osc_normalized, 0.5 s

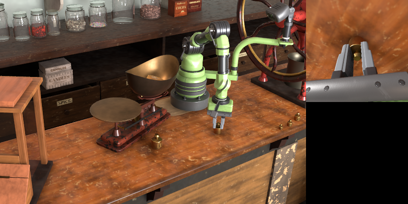R 250 133 40, 0 0 -100, -4 -100 0, 18. Camera 1767 87 890, -88 -13 -45, -15 99 2

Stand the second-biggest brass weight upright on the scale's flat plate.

[0.041, -0.095, 0.138, 0.000, 0.001, -0.041, 0.99]
